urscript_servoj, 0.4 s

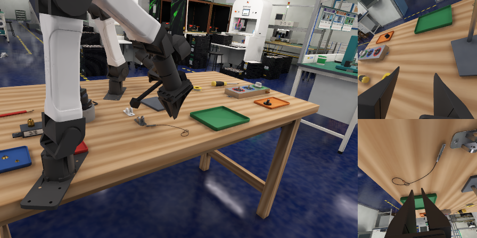R joints 47 5 117 29 95 7, 316 -43 55, 40 29 -87, -62 79 -2, 18. L joints -53 -19 153 30 32 68, 297 339 100, 77 -39 -51, -64 -51 -57, 75. Camera 284 -741 353, 7 91 -41, 100 -4 9
servoj([0.8180, 0.0865, 2.0389, 0.5097, 1.6660, 0.1203]) # right
rq_move(195) # right
servoj([-0.9266, -0.3326, 2.6673, 0.5178, 0.5560, 1.1788]) # left
rq_move(0) # left

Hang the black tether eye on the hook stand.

servoj([0.7062, 0.1649, 1.9847, 0.5159, 1.5358, -0.1457]) # right
